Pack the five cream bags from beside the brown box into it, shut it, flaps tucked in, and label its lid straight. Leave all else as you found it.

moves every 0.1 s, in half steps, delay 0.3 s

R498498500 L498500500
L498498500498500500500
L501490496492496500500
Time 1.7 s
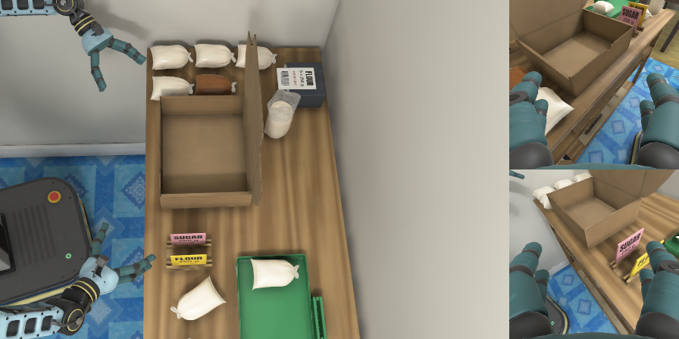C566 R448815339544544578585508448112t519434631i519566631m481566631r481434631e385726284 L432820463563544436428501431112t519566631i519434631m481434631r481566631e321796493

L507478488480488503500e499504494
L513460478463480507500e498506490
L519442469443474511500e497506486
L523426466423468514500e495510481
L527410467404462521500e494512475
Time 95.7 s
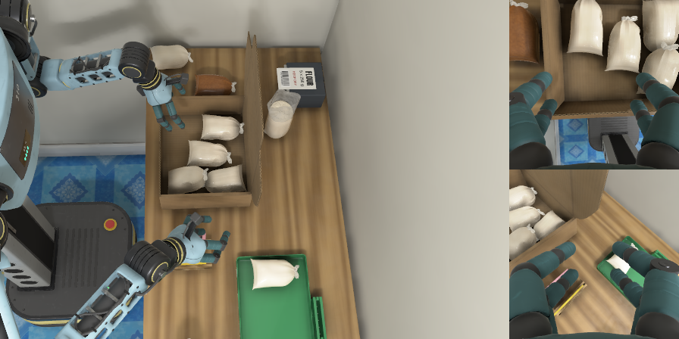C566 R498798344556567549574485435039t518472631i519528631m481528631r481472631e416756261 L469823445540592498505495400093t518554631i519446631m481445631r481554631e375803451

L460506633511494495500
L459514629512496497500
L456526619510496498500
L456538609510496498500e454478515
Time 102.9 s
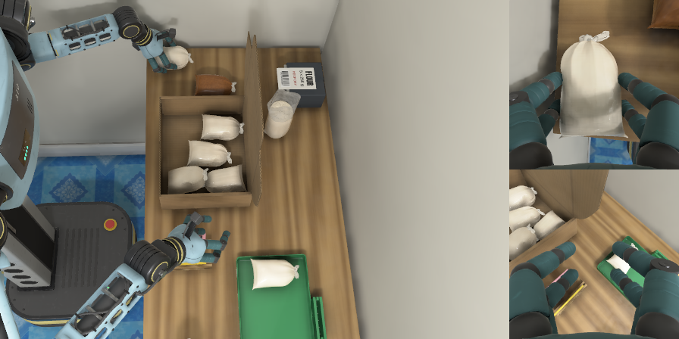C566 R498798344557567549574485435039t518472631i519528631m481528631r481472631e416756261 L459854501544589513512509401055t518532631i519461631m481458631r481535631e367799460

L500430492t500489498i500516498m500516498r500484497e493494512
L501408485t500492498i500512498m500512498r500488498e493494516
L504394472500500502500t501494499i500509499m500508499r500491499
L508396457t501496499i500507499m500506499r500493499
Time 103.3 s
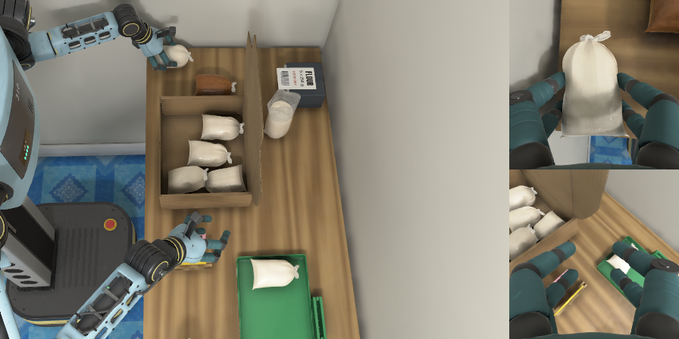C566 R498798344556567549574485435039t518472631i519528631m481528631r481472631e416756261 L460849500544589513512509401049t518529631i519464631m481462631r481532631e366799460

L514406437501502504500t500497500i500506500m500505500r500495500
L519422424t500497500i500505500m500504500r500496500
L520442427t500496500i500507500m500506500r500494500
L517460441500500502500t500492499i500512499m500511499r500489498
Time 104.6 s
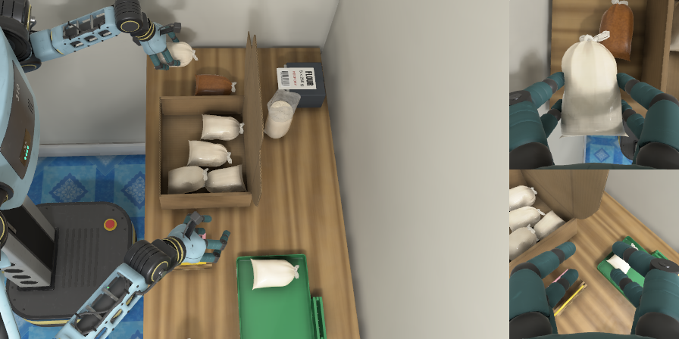C566 R498798344556567549574485435039t518472631i519528631m481528631r481472631e416756261 L464825483541590514512510401052t518530631i519462631m481460631r481534631e371800461

L527496407503506503500t501491498i500514499m500513499r500487498
L536494385503508503500t500492498i500512499m500512499r500488498e544512479
L539494370501508506500t500494499i500510499m500509500r500491499e556514475
L540494365501508506500t500496499i500507499m500506499r500493499e562512467
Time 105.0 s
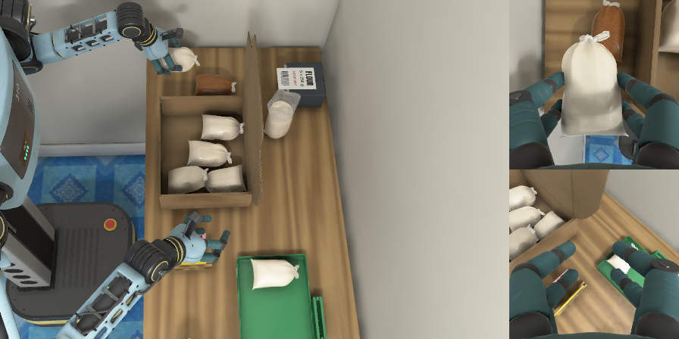C566 R498797344557567549574485435039t518472631i519528631m481528631r481472631e416756261 L467825475541590514510511401051t519530631i519463631m481461631r481533631e373801459

L540498365501508506500t500497499i500506499m500505499r500495499e566512460
L535506379501508504500i500505500m500504500r500496500
L527522399501508504500i500507499m500506499r500494499
L515540426501506504500t500493499i500512499m500511499r500489498
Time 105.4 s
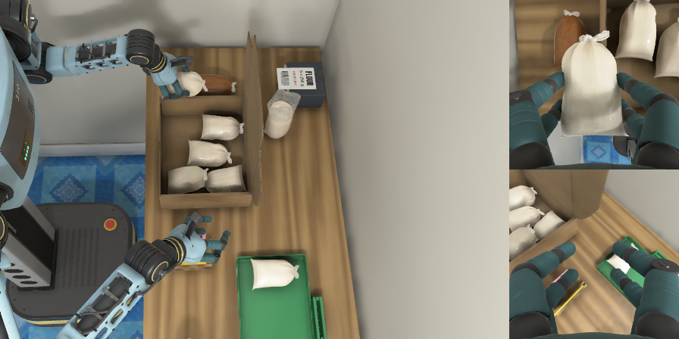C566 R498798344557567549574485435039t518472631i519528631m481528631r481472631e416756261 L474824453538591514505513401052t518530631i519462631m481460631r481534631e383803454

L505560453t500490498i500516498m500515498r500485497
L496572476
L490580494498502500500t500492498i500513498m500512499r500488498
L491576504t500494499i500509499m500508500r500491499
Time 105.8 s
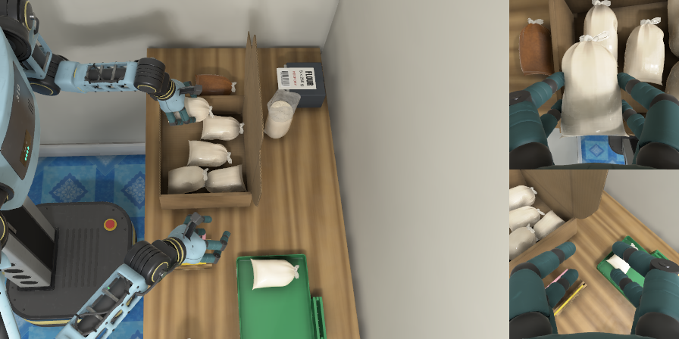C566 R498798344556567549574485435039t518472631i519528631m481528631r481472631e416756261 L478830439536592514502514401051t518530631i519463631m481461631r481533631e387804448

L490572509t500496500i500507500m500506500r500493500e480498511
L492560508t500497500i500506500m500505500r500495500
L493550506i500505500m500505500r500495500
L495538505t501498500i500504500m500504500r500496500
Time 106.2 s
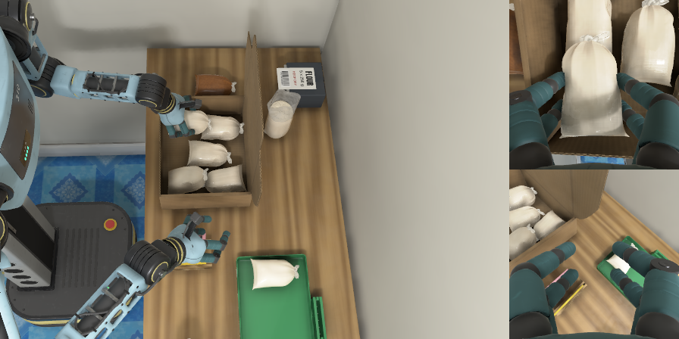C566 R498798344557567549574485435039t518472631i519528631m481528631r481472631e416756261 L477843439536592513501514401051t518530631i519463631m481461631r481533631e383805448

L499526504t501505500i500499500m500501500r500501500
L501514504500500502500t500511500i500495500m500498499r500507499
L502506501t500512500i500494500m500497499r500508499
Lt500511500i500495500m500497500r500507499
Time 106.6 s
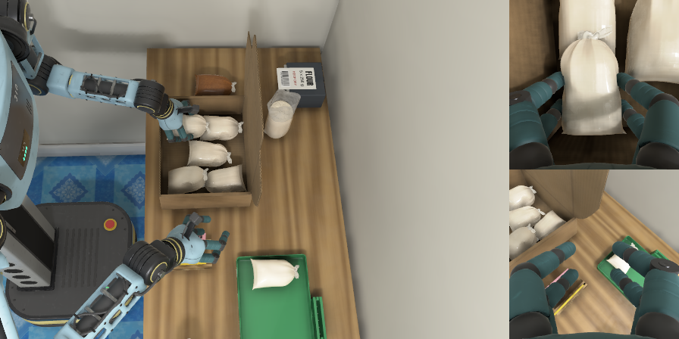C566 R498797344557566549574485435039t518472631i519528631m481528631r481472631e416756261 L476850439537592513501514401054t519532631i519462631m481459631r481536632e381804449

Lt500510500
Lt500508500i500499500r500502500
Lt500506500
hold
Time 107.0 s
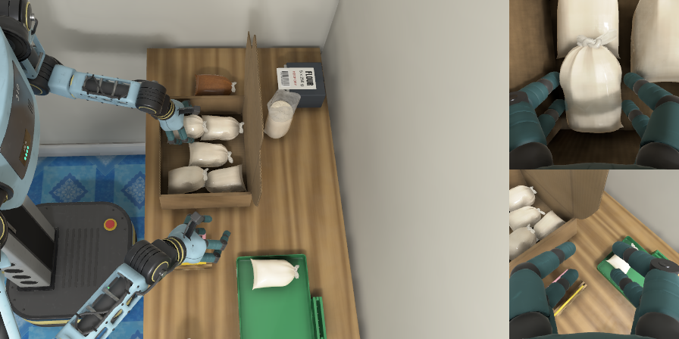C566 R498798344556567549574485435039t518472631i519528631m481528631r481472631e416756261 L476851439536592513500514401071t518543631i519456631m481456631r481544631e382804449

hold
hold
Lt500501500
hold
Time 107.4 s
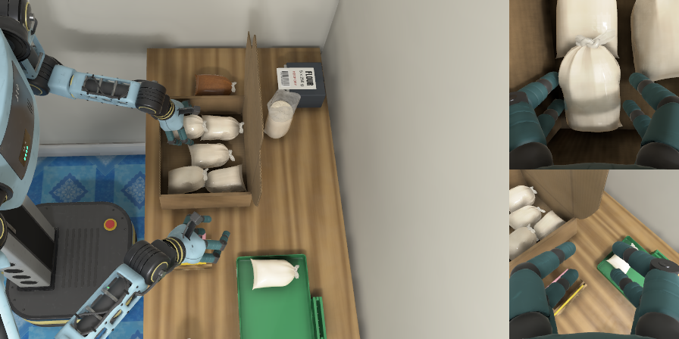C566 R498797344557567549574485435039t518472631i519528631m481528631r481472631e416756261 L476850439536592513500514401075t518547631i519456631m481455631r481544631e382804449

Lt501500500
hold
Lt501500500
Lt500499500
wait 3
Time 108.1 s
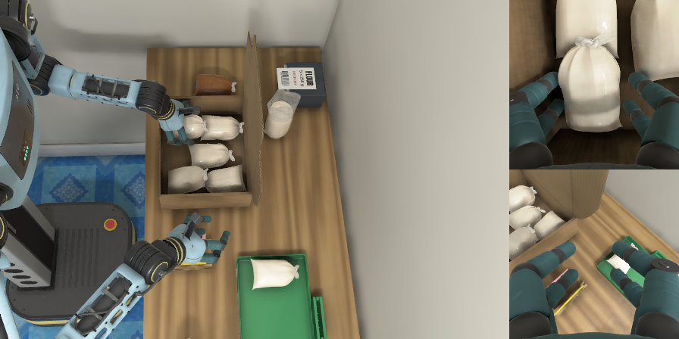C566 R498798344557567549574485435039t518472631i519528631m481528631r481472631e416756261 L476850439536592513500514401074t519546631i519456631m481455631r481544631e382804449

hold
hold
hold
Lt500500499
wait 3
Lt500500501
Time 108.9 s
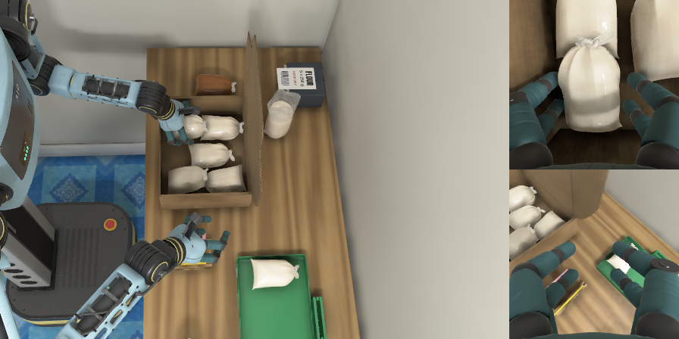C566 R498798344557567549574485435039t518472631i519528631m481528631r481472631e416756261 L476850439536592513500514401072t519544630i519456631m481455631r481544631e382804449

hold
hold
hold
hold
hold
hold
hold
hold
hold
Lt500501500
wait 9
R498494500 L498496500
R498482500e500482500 L498484500e500484500
R498464500e500464500 L498466500e500466500
R499446502e502448500 L498448500e502450500
R497434503e502442500 L497434503e502444501
